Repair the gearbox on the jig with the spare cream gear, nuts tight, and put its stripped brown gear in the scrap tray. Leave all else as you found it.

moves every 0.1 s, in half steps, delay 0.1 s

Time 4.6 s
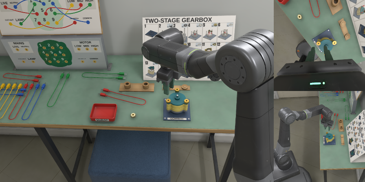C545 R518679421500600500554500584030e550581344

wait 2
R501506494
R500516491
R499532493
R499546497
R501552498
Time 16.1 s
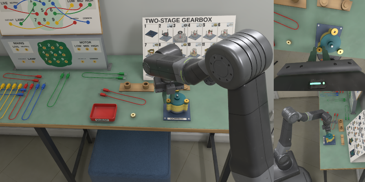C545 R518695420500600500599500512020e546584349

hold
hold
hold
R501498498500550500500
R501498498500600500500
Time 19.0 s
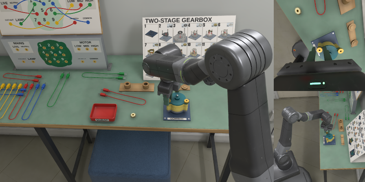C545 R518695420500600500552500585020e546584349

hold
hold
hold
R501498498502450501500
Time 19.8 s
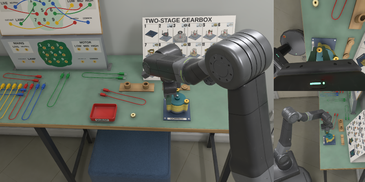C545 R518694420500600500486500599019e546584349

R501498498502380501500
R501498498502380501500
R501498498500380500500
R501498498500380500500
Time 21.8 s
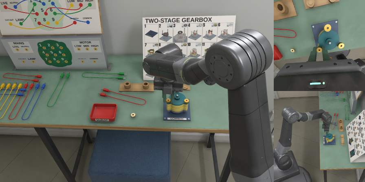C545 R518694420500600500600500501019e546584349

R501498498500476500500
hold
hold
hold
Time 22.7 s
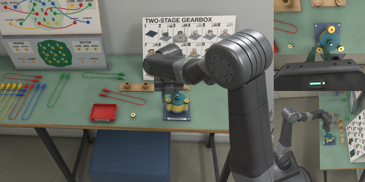C545 R518694420500600500597500475027e546584349

R501498498500618500500
R501498498500620500500
R501498498500620500500
R501498498500620500500
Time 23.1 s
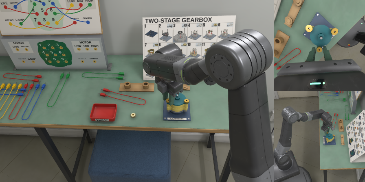C545 R518694420500600500541500409027e546584349

R501498498500618500500
R501498498500618500500
R501500498500620500500
R503500499500620500500
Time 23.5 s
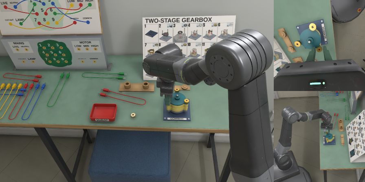C545 R518694420500600500454500411027e546584349

R503498499500620500500
R501498498500620500500
R501498498500618500500
R501498498500618500500
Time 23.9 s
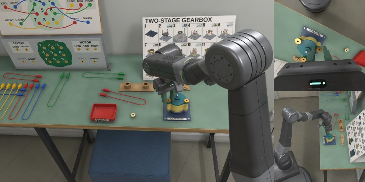C545 R518694420500600500405500470027e546584349

R501498498500620500500
R501500498499620502500
R501500498499618502500
R501498498500618500500
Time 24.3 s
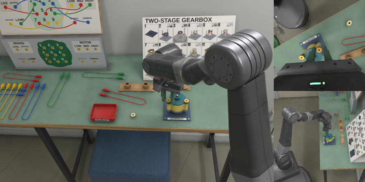C545 R518694420500600500417500556027e546584349

R502498496501620498500
R502498496500620500500
R501498498502620501500
R503498499502620501500
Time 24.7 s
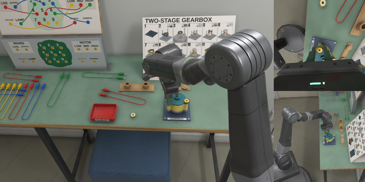C545 R518694420500600500492500600027e546584349

R501498498500610500474
R501498498500568500500
R501500498500524500500
R501498498500504500500
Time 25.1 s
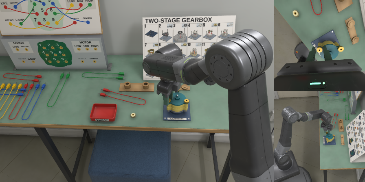C545 R518694420500600500553500585027e546584349

hold
R501498498
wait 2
R501498498500450500500
R501498498500400500500
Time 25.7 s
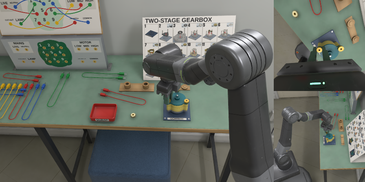C545 R518694420500600500541500591019e546584349

R501498498502382501500
R501498498502382501500
R501498498500380500500
R501498498500380500500
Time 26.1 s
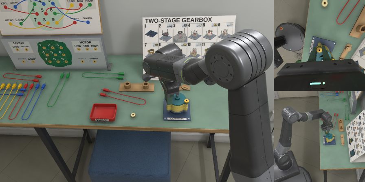C545 R518694420500600500465500594019e546584349

R501498498502382501500
R501498498502382501500
R501498498500380500500
R501498498500380500500
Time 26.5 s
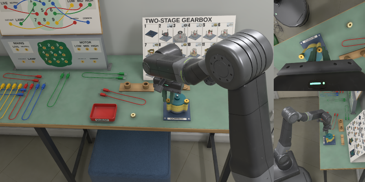C545 R518694420500600500402500520019e546584349

R501498498500380500500
R501498498500380500500
R501498498500380500500
R501498498499382502500
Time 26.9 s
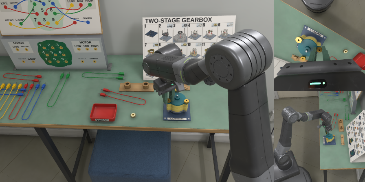C545 R518694420500600500417500444019e546584349

R501498498499382502500
R501498498500380500500
R501498498500380500500
R501498498500380500500
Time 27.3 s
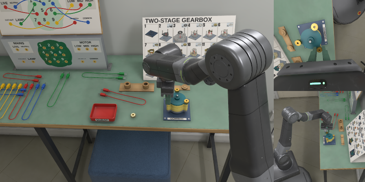C545 R518694420500600500492500400019e546584349

R501498498500380500500
R501498498500382500500
R501498498500382500500
R502498496500380500500
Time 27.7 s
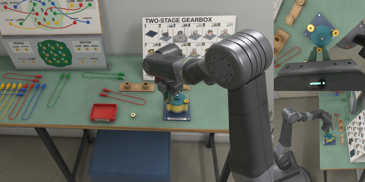C545 R518694420500600500580500440019e546584349

R502498496500380500500
R502498496500388500514
R499498497500430500508
hold
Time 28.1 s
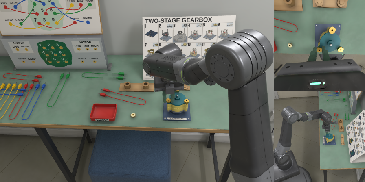C545 R518694420500600500599500510019e546584348

hold
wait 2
R503500499
hold
hold
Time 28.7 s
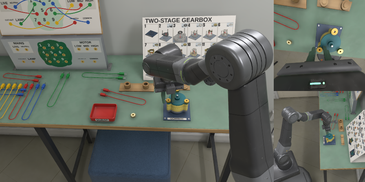C545 R518694420500600500599500511027e546584349

hold
R501498498500548500500
R501498498500598500500
R501498498500618500500
R501498498500620500500
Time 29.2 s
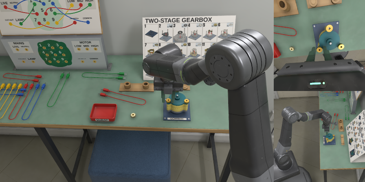C545 R518694420500600500594500465027e546584349

R501498498500620500500
R501498498500620500500
R501498498500618500500
R503500499500618500500
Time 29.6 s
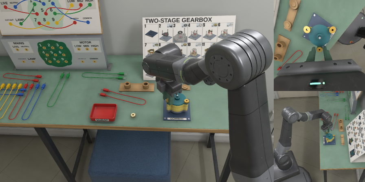C545 R518694420500600500541500409027e546584349

R504500497500620500500
R502498496500620500500
R501498498500620500500
R501498498500620500500
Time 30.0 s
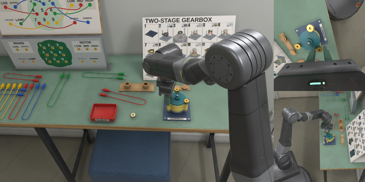C545 R518694420500600500454500411027e546584349

R501498498500618500500
R501498498500618500500
R501498498500620500500
R501500498500620500500
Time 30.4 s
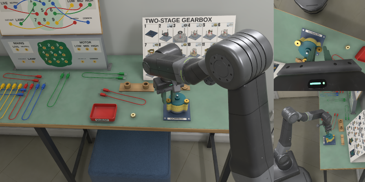C545 R518694420500600500402500480027e546584349

R501498498500618500500
R501498498500618500500
R501498498500620500500
R501500498500620500500
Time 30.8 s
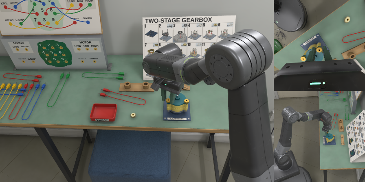C545 R518694420500600499431500572027e546584349

R503500499500620500500
R503498499501620498500
R501498498501618498500
R501498498502610501474
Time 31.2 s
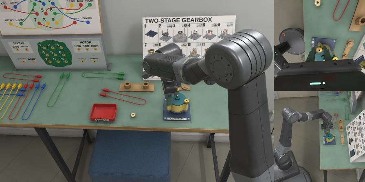C545 R518694420500600499503501600027e546584349

R501498498502570501500
hold
R501498498500504500500
hold
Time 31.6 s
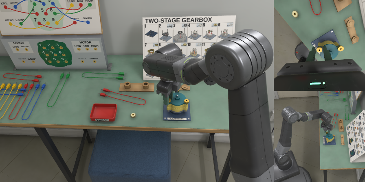C545 R518694420500600500553500585027e546584349

hold
hold
hold
R502498496500452500500
R502498496500404500500
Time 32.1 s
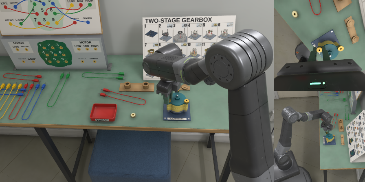C545 R518694420500600500541500591019e546584349

R501498498500386500500
R501498498500386500500
R501498498500384500500
R501498498500384500500
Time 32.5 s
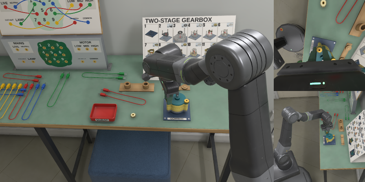C545 R518694420500600500458500591019e546584349

R501498498500386500500
R503498499500386500500
R503498499500386500500
R501498498500386500500
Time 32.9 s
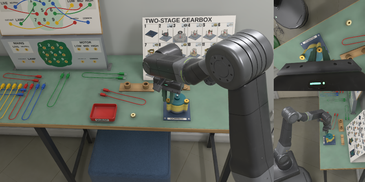C545 R518694420500600500407500537019e546584349

R501500498500384500500
R501498498500384500500
R501498498500386500500
R501498498500386500500
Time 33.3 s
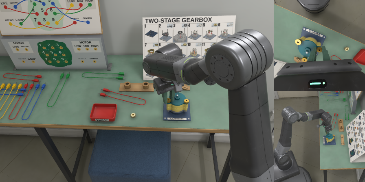C545 R518694420500600500412500453019e546584349

R501498498500384500500
R501500498500384500500
R501498498500386500500
R501498498500386500500
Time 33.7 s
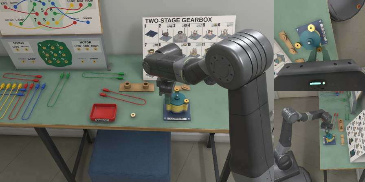C545 R518694420500600500489500401019e546584349

R499498497500386500500
R501498498500386500500
R501500498500384500500
R501500498500384500500
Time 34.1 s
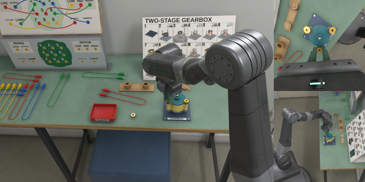C545 R518694420500600500568500427019e546584349

R502498496500386500500
R502498496499386502500
R502498496499386502500
R501498498500394500500
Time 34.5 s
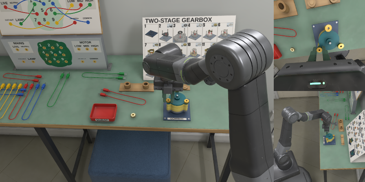C545 R518694420500600500600500494019e546584349

R501492498500432500500
R501484498
R502474496
R501466498
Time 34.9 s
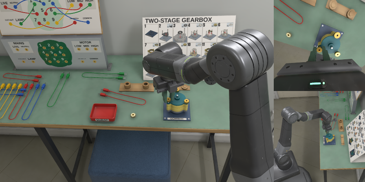C545 R518691420500600500594500534019e547583347

R500470500
R501480498
R501490498
hold
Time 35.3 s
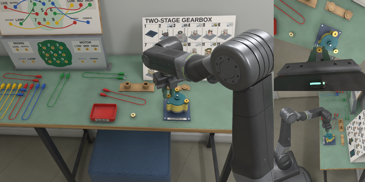C545 R518686420500600500594500533019e548582346

hold
hold
hold
R514498498500528500500
R528498499500560500500
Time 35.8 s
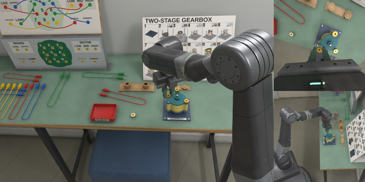C545 R519686420500600500597500526019e549582346

R546498499500586500500
R559498499501600498500
R574500501501606498500
R583506501500608500500
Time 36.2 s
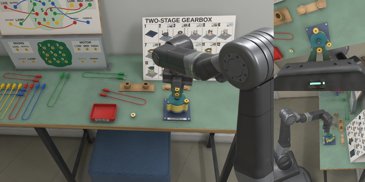C545 R531687421500600500590500456019e554580344

R590510500500610500500
R595516500501610498500
R589530502501608498500
R579542501500608500500
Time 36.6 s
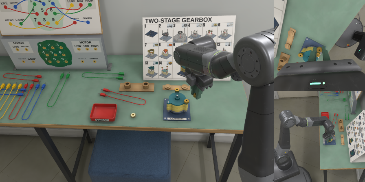C545 R548690421500600500538500407019e559580344

R559554499500608500500
R541558499501610498500
R525558500499610497500
R514556498500608500500
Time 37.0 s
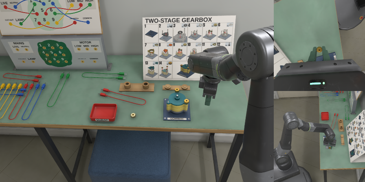C545 R561703421500600500449500414019e562583353

R506548497500608500500
R502536496500606500500
R501524498500592500500
R501516498500574500515
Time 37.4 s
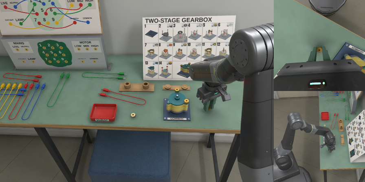C545 R561712421500600500404500474019e561586358

R501506498500542500511
R501500498502514501500
hold
R499498497500500500500
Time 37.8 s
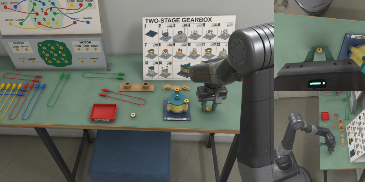C545 R562713421500600500400500493034e560586359

hold
hold
hold
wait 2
R501486498500514500500
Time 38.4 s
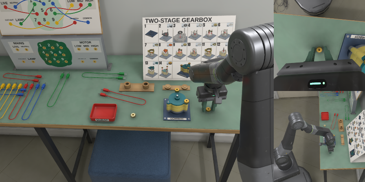C545 R561713421500600500400500493030e560586359

R501470498500534500500
R501444498500562500500
R498424499500588500500
R489414503500604500500
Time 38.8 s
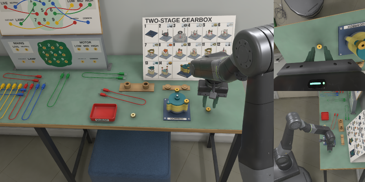C545 R561702421500600500407500536030e562582352

R477418509500612500500
R455438517500616500500
R434462526500618500500
R415482537500618500500
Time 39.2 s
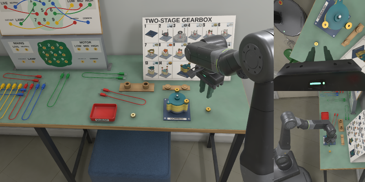C545 R552688425500600500467500594030e560580347

R404494540500616500500
R411500537500610500500
R425500531500600500500
R449500520501574503500
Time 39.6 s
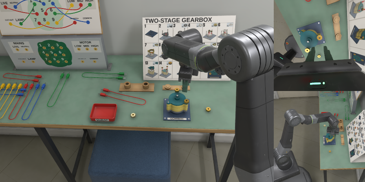C545 R533688434501600499546500589030e552585355

R469498511502546501500
R487498504502522501500
hold
hold
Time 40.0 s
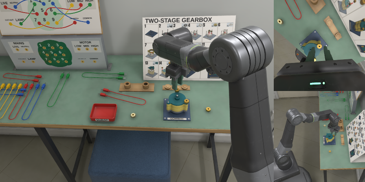C545 R529688435500600500564500577030e550586356

hold
hold
R501504498
R501512498
R501522498
